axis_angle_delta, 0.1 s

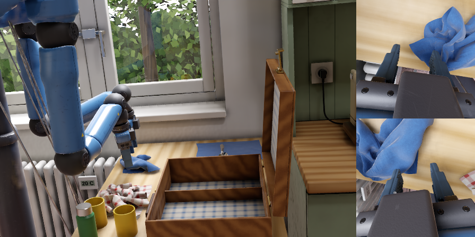R 296 -7 56, 10 7 -99, -21 -97 -8, 50. L 368 132 47, 5 -1 -100, -54 -84 -2, 54. Base. Camera -185 -1514 659, 41 87 -28, 89 -45 -10

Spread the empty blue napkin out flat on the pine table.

right position: -0.2 0.2 -0.1; rotation: 0.54 0.66 -0.52 0.3
left position: 0.0 -0.1 0.0; rotation: 0.32 0.89 0.31 0.2
base: 0.0 0.0 0.0
